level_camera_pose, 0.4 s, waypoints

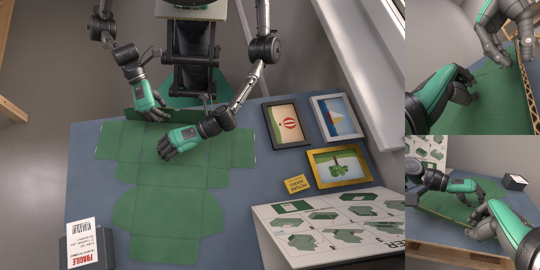R -124 747 401, 49 87 -10, -1 -10 -99, 11, tips 15 26 125, 21 53 126, 4 51 125, -13 52 122, -28 53 110. L -118 781 290, -51 84 -20, 78 54 31, 18, tips 15 -31 124, 21 -64 125, 4 -64 125, -12 -65 122, -28 -67 109. Base. Camera 1626, 0 92 40, 100 0 0
R469687350549587490499490401011t500500500i500500500m500500500r500500500l500500500 L470695322449584480578554531018t500500500i500500500m500500500r500500500l500500500 B500500500

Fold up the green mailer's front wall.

R469688350549587490499490401000t505547476i498478487m501489493r501490497l501498500 L471697323450585481578553532048t500529501i500496500m500496500r500496500l500496500
